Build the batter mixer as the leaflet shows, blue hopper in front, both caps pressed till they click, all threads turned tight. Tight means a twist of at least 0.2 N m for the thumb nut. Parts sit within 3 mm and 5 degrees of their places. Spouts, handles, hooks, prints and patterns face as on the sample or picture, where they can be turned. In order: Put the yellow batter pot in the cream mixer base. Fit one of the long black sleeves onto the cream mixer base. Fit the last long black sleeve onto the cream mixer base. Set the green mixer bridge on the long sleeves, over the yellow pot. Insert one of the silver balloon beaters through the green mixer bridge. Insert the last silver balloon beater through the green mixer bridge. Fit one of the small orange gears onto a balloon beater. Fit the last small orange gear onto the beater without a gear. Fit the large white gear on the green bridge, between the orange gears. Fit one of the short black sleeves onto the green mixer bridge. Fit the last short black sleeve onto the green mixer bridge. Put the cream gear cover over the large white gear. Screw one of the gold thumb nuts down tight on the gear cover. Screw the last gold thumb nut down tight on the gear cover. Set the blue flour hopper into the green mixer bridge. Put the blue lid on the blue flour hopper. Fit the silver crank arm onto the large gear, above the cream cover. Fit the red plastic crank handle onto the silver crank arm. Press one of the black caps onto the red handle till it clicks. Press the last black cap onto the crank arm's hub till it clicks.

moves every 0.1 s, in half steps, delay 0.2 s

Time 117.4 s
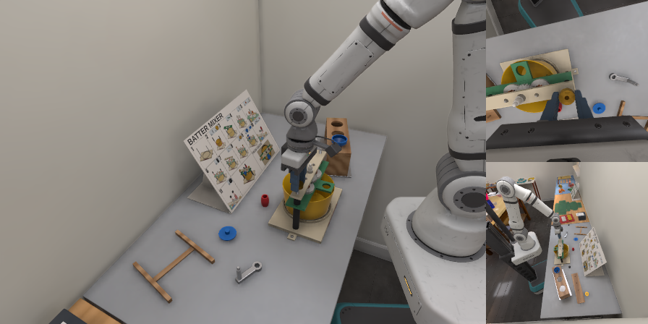C537 R531641409499600501443500418028e590515383

R500512500
R501512498
R501510498
R500508500
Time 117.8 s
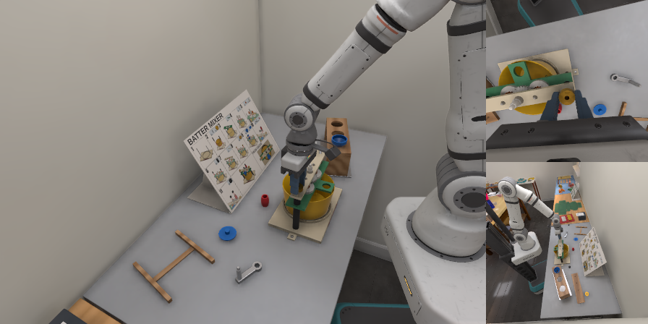C537 R531644408499600500443500418028e588515384

hold
hold
R500502500498548499500
R500500500500594500500
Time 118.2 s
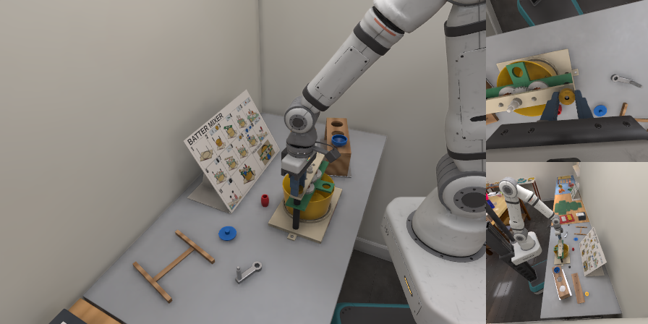C537 R531644408499600500441500420028e587516384

R500500500500614500500
R500500500500614500500
R500500500500614500500
R500500500500614500500
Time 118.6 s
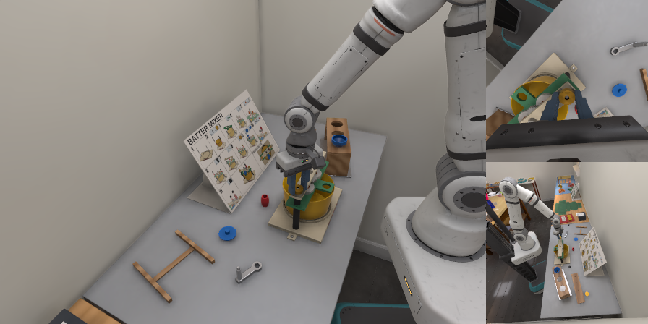C537 R531645409500600501402500479028e587516384

R500500500500616500500
R500500500500616500500
R500500500500614500500
R500500500500614500500
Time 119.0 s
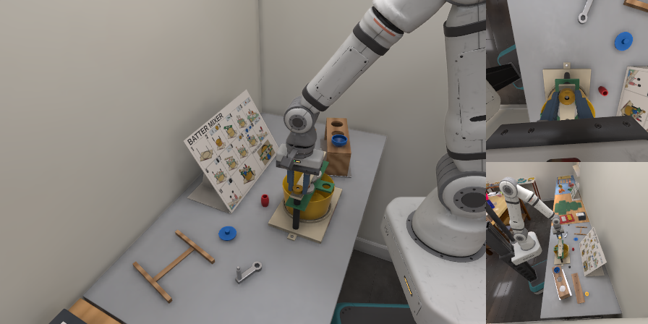C537 R532645409500600500419500559028e587516384

R500500500500616500500
R500500500500616500500
R500500500500614500500
R500500500500614500500
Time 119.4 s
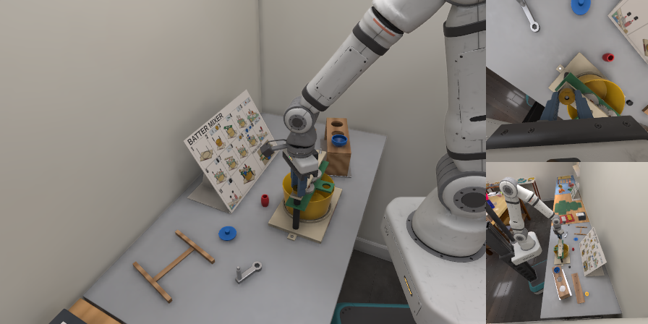C537 R532645408500600500490500600028e587516384

R500500500500616500500
R500500500500616500500
R500500500500614500500
R500500500500614500500
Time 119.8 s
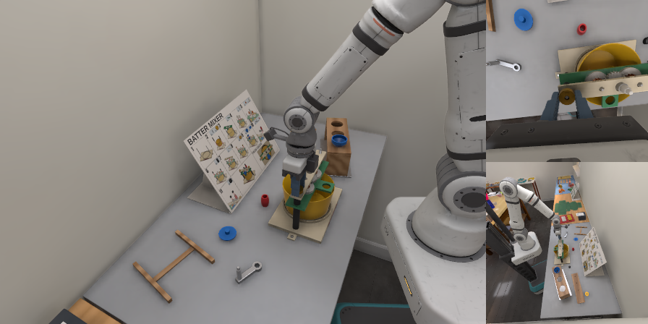C537 R532645408500600500575500566028e587516384

R500500500500614500500
R500500500500614500500
R500500500500616500500
R500500500500616500500
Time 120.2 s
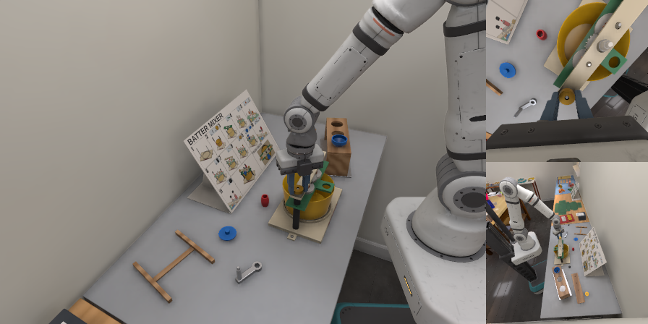C537 R531645408500600500600500498028e587516384

R500500500500614500500
R500500500500614500500
R500500500500616500500
R500500500500616500500
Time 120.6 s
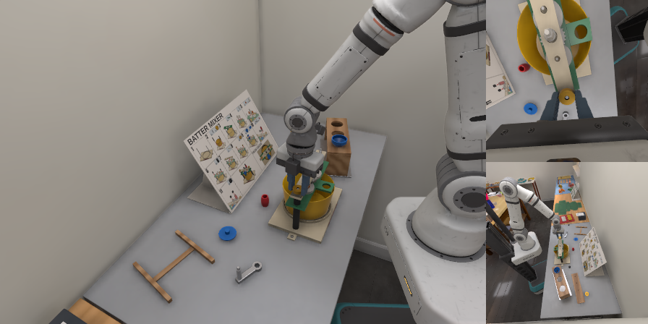C537 R531645408499600500557500418028e587516384

R500500500500614500500
R500500500500606500510
R500500500500568500500
R500498500500526500500
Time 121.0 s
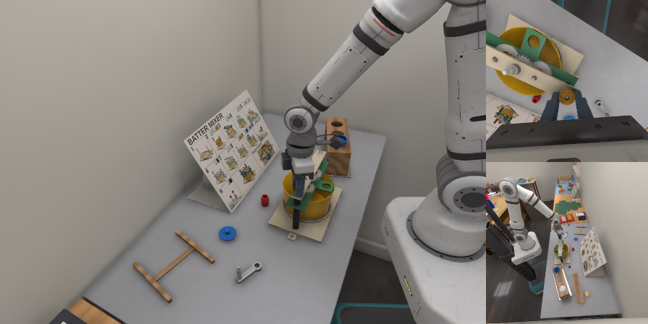C537 R531645408499600500482500402029e587516384

hold
hold
hold
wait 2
R500500500498454499500
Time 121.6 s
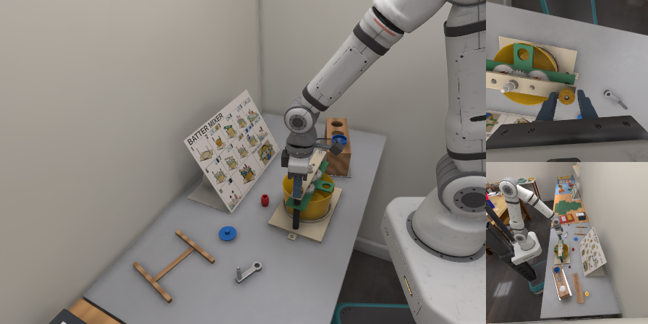C537 R531645408499600500477500403038e587516384

R500500500498406499500
R502500501500386500500
R503500499500386500500
R501500498500386500500
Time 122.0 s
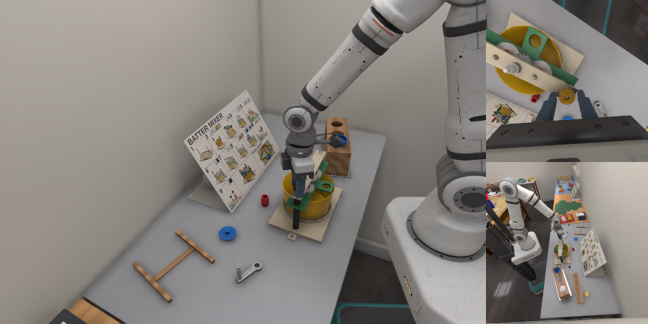C537 R531645408500600500531500405038e587516385

R498500499500384500500
R500500500500384500500
R500500500500384500500
R500500500500386500500
